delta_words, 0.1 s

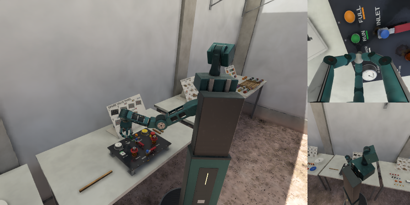R -183 784 1066, 1 100 0, 3 0 -100, 16, tips 0 -17 152, 14 8 152, -14 8 152. Base. Camera 899, 2 42 91, 100 -4 0

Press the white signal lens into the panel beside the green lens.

R left 4 down 15 near 8 tipaway 0 close 2t500525485i469482476m531482475 B500500500
